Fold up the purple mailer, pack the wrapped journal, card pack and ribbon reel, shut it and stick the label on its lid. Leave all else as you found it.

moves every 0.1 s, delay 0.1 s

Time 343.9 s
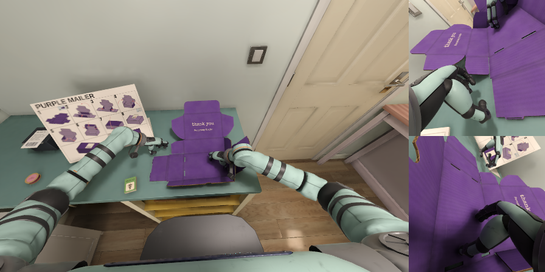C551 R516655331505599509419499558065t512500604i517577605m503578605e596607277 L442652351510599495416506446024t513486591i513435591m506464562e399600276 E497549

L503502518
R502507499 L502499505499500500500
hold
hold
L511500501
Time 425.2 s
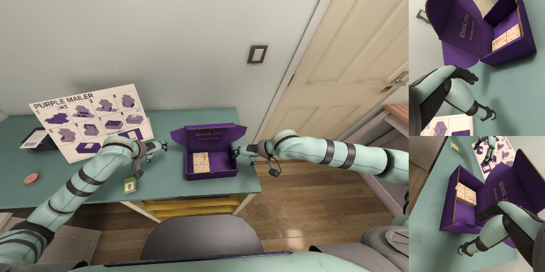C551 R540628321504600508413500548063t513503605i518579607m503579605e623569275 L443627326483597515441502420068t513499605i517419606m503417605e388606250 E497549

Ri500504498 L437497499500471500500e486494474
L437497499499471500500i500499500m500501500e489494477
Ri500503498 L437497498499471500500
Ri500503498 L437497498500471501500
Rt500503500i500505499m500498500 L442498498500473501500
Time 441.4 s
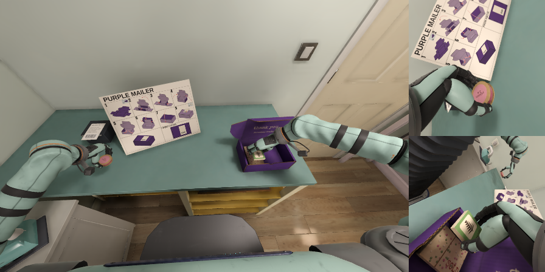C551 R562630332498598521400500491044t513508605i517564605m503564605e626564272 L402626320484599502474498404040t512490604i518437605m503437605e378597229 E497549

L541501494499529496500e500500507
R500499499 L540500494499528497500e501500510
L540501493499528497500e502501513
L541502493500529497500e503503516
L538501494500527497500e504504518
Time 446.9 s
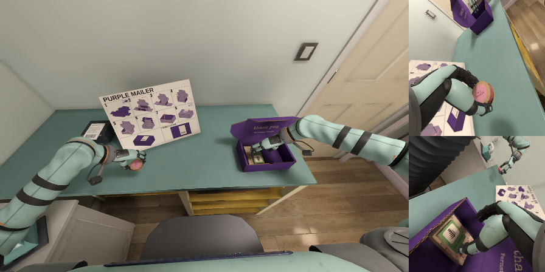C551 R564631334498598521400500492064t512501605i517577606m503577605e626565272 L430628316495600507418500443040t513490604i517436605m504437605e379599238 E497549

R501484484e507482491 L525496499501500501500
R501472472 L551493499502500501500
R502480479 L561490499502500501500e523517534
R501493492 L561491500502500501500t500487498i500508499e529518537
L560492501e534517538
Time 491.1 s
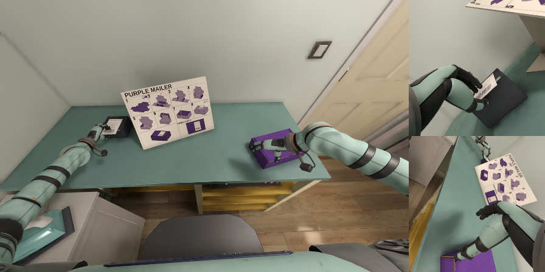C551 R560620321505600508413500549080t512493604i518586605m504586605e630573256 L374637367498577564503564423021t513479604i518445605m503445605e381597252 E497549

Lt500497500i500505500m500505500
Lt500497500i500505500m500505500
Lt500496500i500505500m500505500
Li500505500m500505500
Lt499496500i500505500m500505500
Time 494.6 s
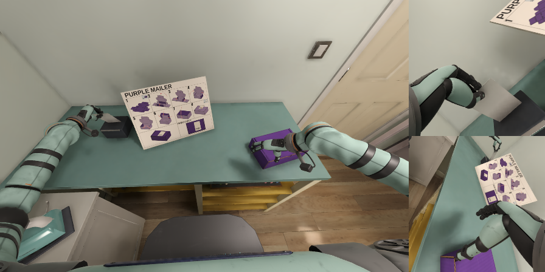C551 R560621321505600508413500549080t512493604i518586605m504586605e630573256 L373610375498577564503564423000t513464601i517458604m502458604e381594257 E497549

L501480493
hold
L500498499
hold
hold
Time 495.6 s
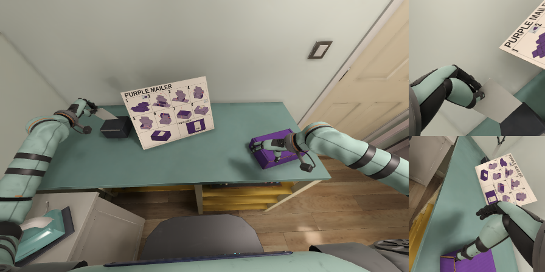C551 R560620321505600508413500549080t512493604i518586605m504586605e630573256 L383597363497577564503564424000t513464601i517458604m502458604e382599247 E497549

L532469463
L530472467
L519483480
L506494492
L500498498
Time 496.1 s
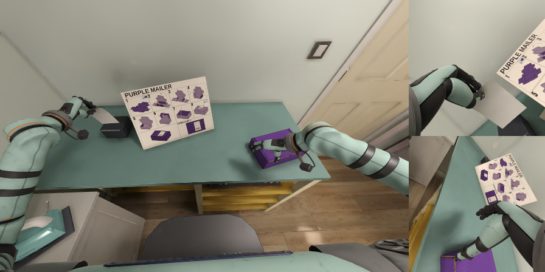C551 R560621322505600508413500549080t512493604i518586605m504586605e629573256 L394586350497577564503564424000t513464601i518458604m502458604e381601241 E497549

hold
hold
Lm502512492
B500498500
B499493502
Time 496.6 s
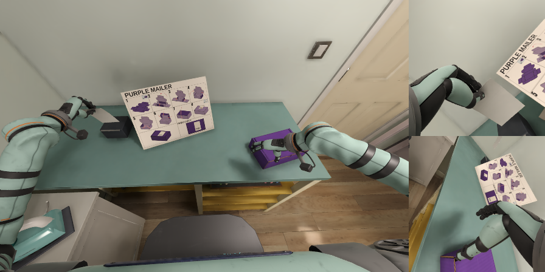C551 R560620322505600508413500549080t512493604i518586605m504586605e630573256 L395586350498577564503564424000t513464601i518458604m504458604e382601241 E497549

Lm500511493 B497485503
B496477505
B496469507
B495462508
B493455509
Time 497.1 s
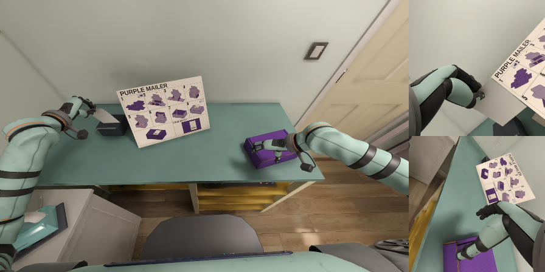C551 R561620322505600508413500549080t512493604i518586605m504586605e631573256 L395586350498577564503564424000t513464601i518458604m506458604e383601241 E497549

B492450511
B492445512
B491440513
L502498499 B491437514
Lt501479489i498523484 B490434514
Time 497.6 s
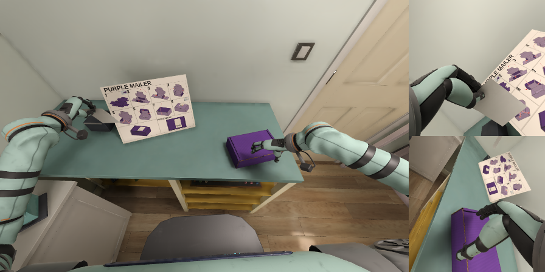C551 R561620322505600508413501549080t512493604i518586605m504586605e630573256 L395586350498577564503564424000t513464601i518458604m506458604e382601241 E497549

B490432514
B490432515
B490432515
B490433515
B491435514
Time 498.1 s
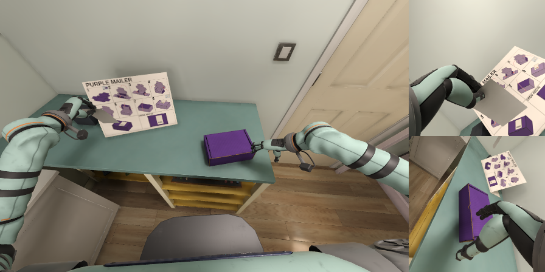C551 R560621322505600508413500549080t512493604i518586605m504586605e629573256 L394586350498577564503564424000t513464602i517458604m506458604e381601241 E497549

B491438513
B491442512
B492447512
B493452511
L497500499500500500500 B494458509
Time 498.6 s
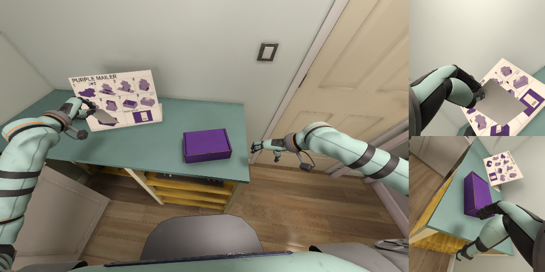C551 R560621322504600508413500549080t512493604i518586605m504586605e628573256 L394585350497577564503564424000t513464602i517458604m506458604e380601241 E497549

B495465507
Lt502479489 B496472506
B497479505
B498487503
hold
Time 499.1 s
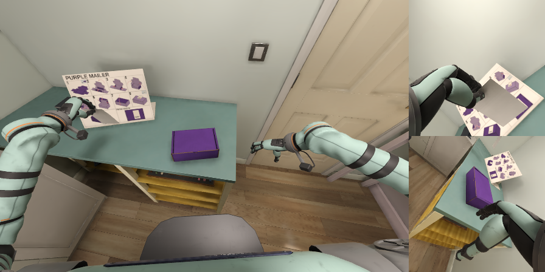C551 R559621322504600508413500549080t512493604i518586605m504586605e628573256 L394586350497577564503564423000t513464602i517458604m506458604e380601241 E497549

hold
hold
hold
Lt503479489m499512492
hold
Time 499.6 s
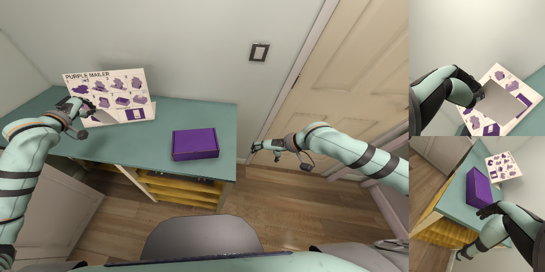C551 R560620322505600508413501549080t512493604i518586605m504586605e630573256 L395586350498577564503564423000t513464602i517458604m505458604e382601241 E497549

hold
L500498499
Le502503501
hold
R497499501499501501500 L504499499
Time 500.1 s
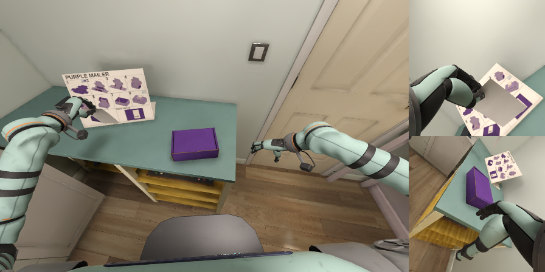C551 R560621322505600508413500549080t512493604i518586605m504586605e630573256 L395586350497577564503564423000t513464602i517458604m503458604e382602241 E497549

R481502512497508508500 L524503501
R464506523494515515500 L545508503501499500500
R456508529492517518500 L554510505
R454508530492517519500 L555511505500499500500
R453507528492518520500 L555511504500499500500
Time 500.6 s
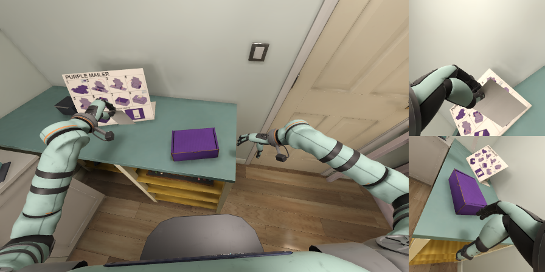C551 R541624333479598497429487569081t512493604i518586605m504586605e618589268 L417591352496576565504565424000t513464602i517458604m503458604e397613249 E497549

R454507527492518519500e462538516 L554509503501499500500
R454508526492518519500 L554509502501499500500
R457507525493517518500 L554510503501499500500
R473504515496511511500 L554511504e541510510
R491501504 L555511504500499500500e532504512
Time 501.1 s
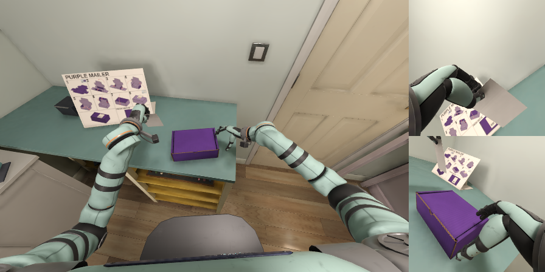C551 R518628347449586494458481589081t512493604i518586605m504586605e599605275 L448597355494575566506566425000t513464602i517458604m503458604e421622256 E497549

L555510503t503480490i498524484e522499516
L555510503501499500500e513493522
L554510504e508489528
L552510505e509485532
L552511504500499499500e517485531
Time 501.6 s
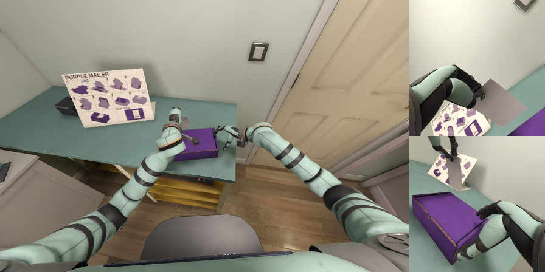C551 R518628347449586495459480589081t512493604i518586605m504586605e599606274 L478604358493574566507567426000t513465602i517459604m503458604e430618269 E497549

L549510503e527489521
L530505501500500500500
L510500499
hold
hold
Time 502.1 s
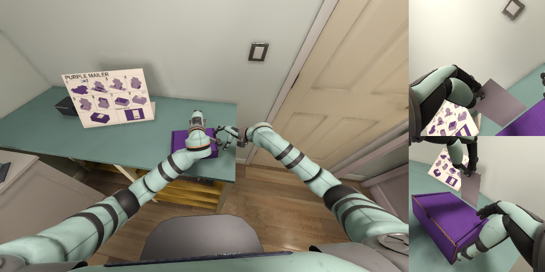C551 R518629347449586495459480589081t512493604i518586605m504586605e598606274 L492607359492574566508567426000t513465602i517459604m503458604e438615274 E497549

hold
hold
R499499500 L499499500
L498499500
hold
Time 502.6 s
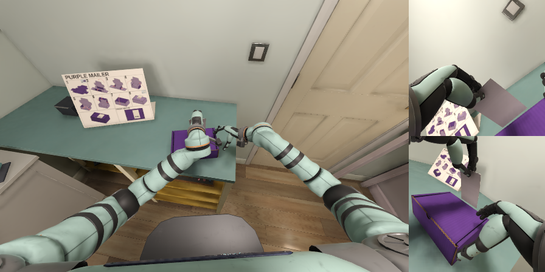C551 R518629347449586495459480589081t512493604i518586605m504586605e598606274 L492607359492574566508567426000t513465602i517459604m503458604e438615274 E497549

hold
R499498499
hold
R498499499 L498501501
R497501499 L497505503500499501500
R496503499 L497508504500498501500
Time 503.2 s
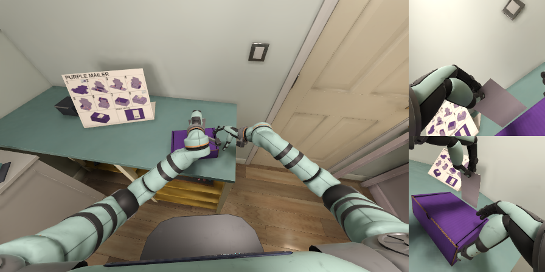C551 R517629347449586495459480589081t512493604i518586605m504586605e598606275 L491608360491574566508567426000t513465602i517459604m503458604e437615275 E497549

R496503498 L498508502
R496503498 L498509499501500500500
R496503498 L499509498502500500500
R495502498 L500511493503500500500
R495502499 L501515485503500500500
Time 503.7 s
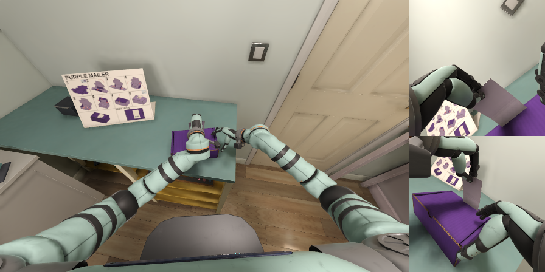C551 R515632347449586495459480589081t512493604i518586605m504586605e596607274 L491615360490573568509569428000t513465602i517459604m503458604e437617272 E497549

R496503499 L502518480505500500500e493508487
R496503498 L501520479506500501500
R496503498 L501521480506500501500
R496503499 L501520483507500501500
R492502499 L501518488506500501500
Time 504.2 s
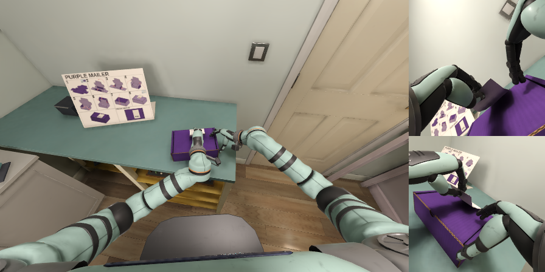C551 R513634347449586495459480589081t512493604i518586605m504586605e595609274 L492626350489564576508577436000t513465602i517459604m503458604e434621264 E497549

R487501499501500500500 L500516492505500500500
R483501500501499500500 L500513495504500500500
R481502500501499500500 L499508497503500500500
R484504500501499500500 L499503498
R490506499
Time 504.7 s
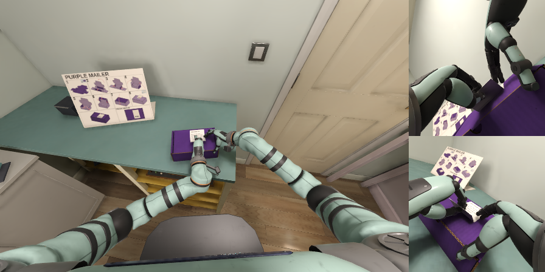C551 R505636347449586495457479588081t512493604i518586605m504586605e588611276 L492632348489559580507581442000t513465602i517459604m503458604e434622262 E497549

R495506499
R498504499
R499504499
hold
Rm498498501
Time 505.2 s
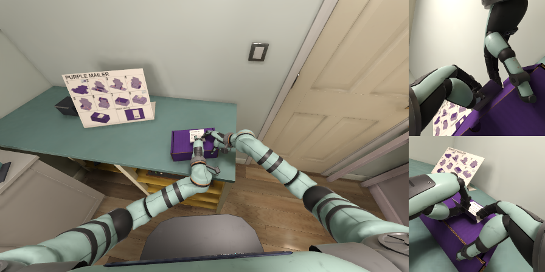C551 R504638347448585497458477588081t512493604i518586605m505587604e587612276 L492632348489559580507581442000t513465602i517459604m503458604e434622262 E497549

hold
Rm497498501
Lt501489496i499513493m501506497
Lt500501500i500501500m500501500
Rm497497501 Li500499500m500499500
Rm497497502 Lt500502500i500499500m500498500
Lt500502500i500498500
Lt500503500i500497500m500497500
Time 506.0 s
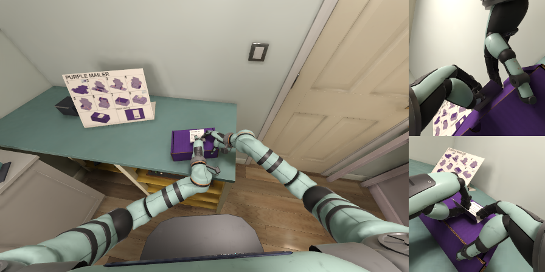C551 R504638348448585497458477588081t512493604i518586605m504587605e587612276 L492632348489559580507581442000t513468602i517457604m504456604e434622262 E497549

Lt500509501i500490500m499490500
Rm496496501 Lt500512502i500490501m500490501
Lt500513502i500491501m500491501
Lt501512502
L499500501
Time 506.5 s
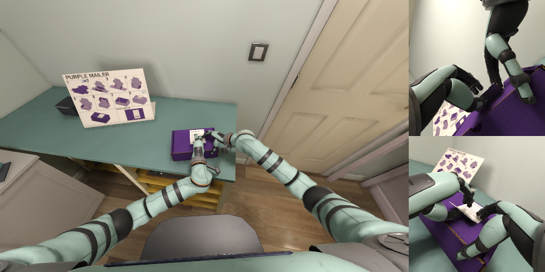C551 R504638348448585497457477587081t512493604i518586605m503588605e587612276 L492632348489559580507581442020t513479604i517446605m503446605e434622262 E497549

Rm497494501 Lt500505501i500499500
L499499501
L499498500t500502501
L500497497t500501500
Rm498494502 L500497492499500500500t500499500
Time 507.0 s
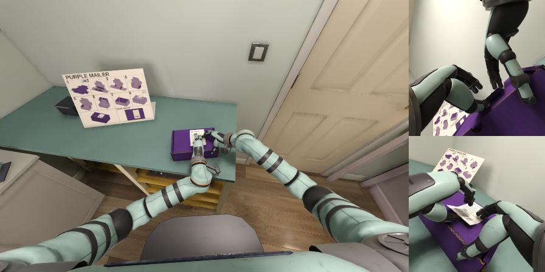C551 R504638348448585497457477587081t512493604i518586605m503587605e587612276 L492632348489559580508581441026t513484605i517445605m503444605e434622262 E497549

R500503499498500499500 L501496486498500500500e497502494
L502494481496500500500t499498500
Rm495498501 L503492477494500499500
Rm495499501 L503491475493500499500t498498499
Rt501506502m495498501 L502492480493500499500
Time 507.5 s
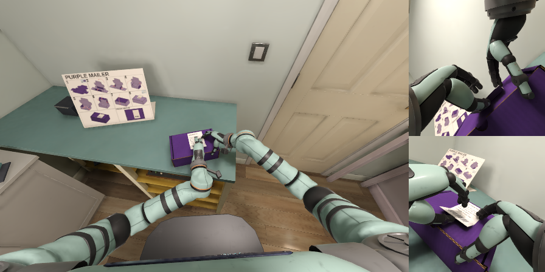C551 R504637347448585497457477587081t512489603i518586605m505586606e587612276 L493630340489565576508576436023t513481605i517445605m503444605e433624256 E497549

Rm495497501 L500496492
Rt501506502 Lt499499499
Rm495496500 Lt499499500
Rt501506501
Rt501507501
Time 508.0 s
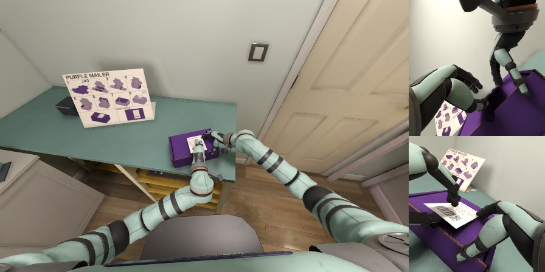C551 R503638347448585497457477587081t513490603i518586605m504587606e587612276 L494629336489568572509573432022t512479604i517445605m503444605e434625255 E497549

Rm495495500
Rt501507501 L500499501t501500500
L501500501
Rt500504500m495493501
hold
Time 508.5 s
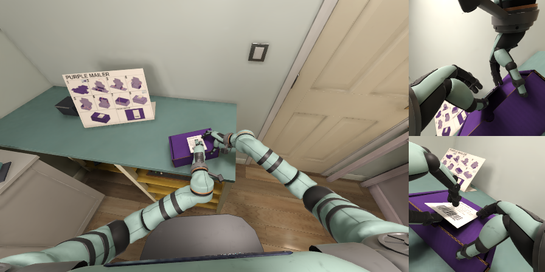C551 R504638347448585497457477587080t514494604i518586605m503588605e587612276 L494629336489568572509573432022t512479604i517445605m503444605e434625255 E497549

Rm496492501
Rm497492501
Rt499503501m497491502 Lt500501500i500498500m500499500
R501499500t499504501m498491502 L490495494497497500500t500508500i500492500m500493500
R501494500 L476490485491493499500t500515500i500487500m500487500e496504483
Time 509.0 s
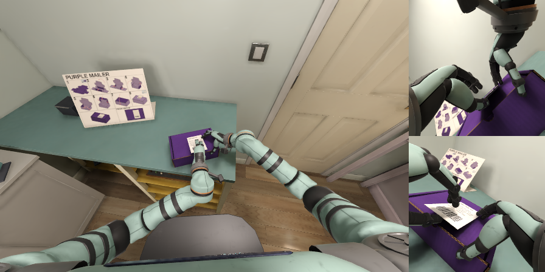C551 R504637347448585497457477587080t513494604i518586605m502587605e587612276 L492628335488570571510572431025t513481604i517443605m503443605e434625253 E497549

R500485500m498491501 L466488481488491498500t501522499i500483500m500483500e496505477
R499474499t500503500 L462487481487490497500t501525497i500484500m500483500e497505476
R490476502499497494500m502504499 L459488486487492497500t501521497
R477487507499493486500t500496500m503506499 L456490493487496497500t501514497
R468494511499490481500t500495500m503506499 L454492498487498497500t502507498
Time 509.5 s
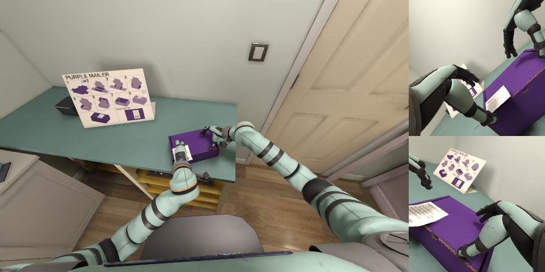C551 R499629349457590493451483585075t513497604i518586605m502583606e584607285 L471623327485585550523552418075t514511602i517423605m503422605e430627242 E497549

R466495512499489480500 L454493501488499497500t501502500e486499495
R475500509499492485500m501502500 L454493501488499497500t500498501e486498499
R490508503500497493500 L455493500488499498500t500495502e490498501
R499512498 L469493499492500498500t498493502
R502512497 L489496498t498493502
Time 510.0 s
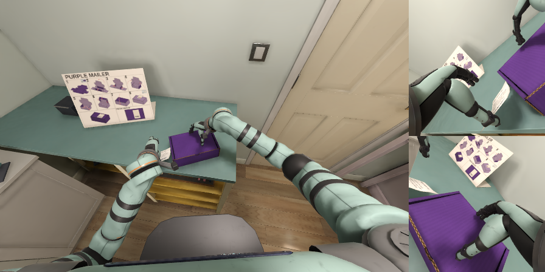C551 R490632352479597488439497579081t513493604i518586605m503586605e573600296 L449621327490595530526532409074t514509603i517422605m503422605e425627240 E497549

R502510499 Lt498493501
R501508499 L501499500t499494501
R500505499 Lt499495500
R500504500
hold
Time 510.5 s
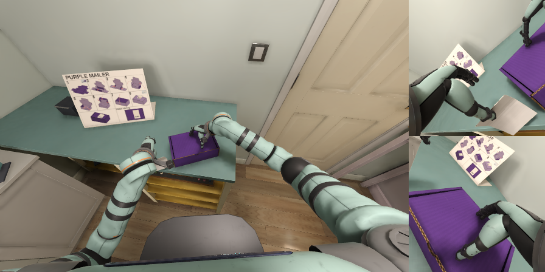C551 R490636353478597489439495579081t513493604i518586605m504586605e572601295 L448621327490595530526532409065t512500604i517422605m503422605e424627241 E497549

L500499500499500500500
R500503499
Rm499501501 Lt500501500
hold
R500496499m498501501
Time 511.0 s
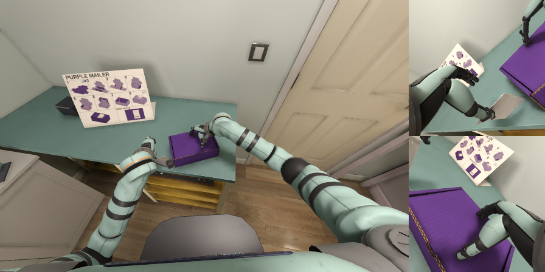C551 R490636353478597490439495579081t513493604i518586605m504586605e572602295 L448621327489595529526531409065t512500604i517422605m503422605e424627241 E497549

R501478499 Lt500501501
R507464501499499499500
R521467501500496498500m501499500 Lt501501501
R533477502500494498500e523488502
R540486504500493498500e525491498 Lt501500500
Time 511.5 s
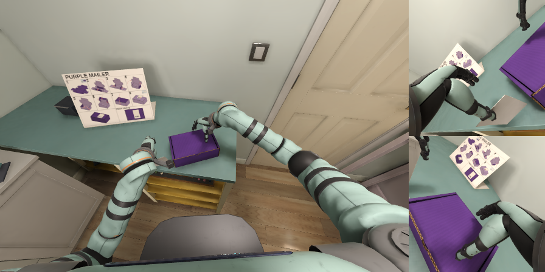C551 R499623353481597488435497576081t513493604i518586605m503586605e580595297 L448621327490595529526531408067t513502605i517422605m503422605e425627240 E497549

R543492505500492498500
R544495506500492497500 Lt500500499
R543495506501493497500
R542494505501493497500
R536495504500494498500
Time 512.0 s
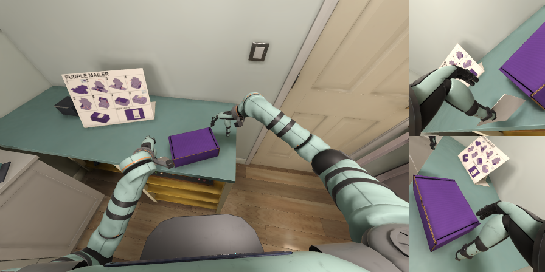C551 R523620357488598487425499566081t513493604i518586605m504586605e594590294 L448620327490595529526531408067t513502604i517422605m503422605e424627240 E497549

R519497501500497499500
R504498499500499499500
hold
hold
hold
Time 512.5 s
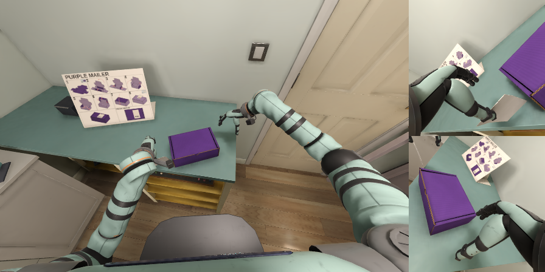C551 R528619357489599487423500564081t513493604i518586605m504586605e596588294 L448620327490595529526531408067t513502604i517422605m503422605e424627241 E497549

hold
R500499499
R499499499500500501500t500499500i500502500m500502500 L499495500
R497501497499501503500 L497481503e503498514
R496503495499502505500t500499500 L496468507e502494529
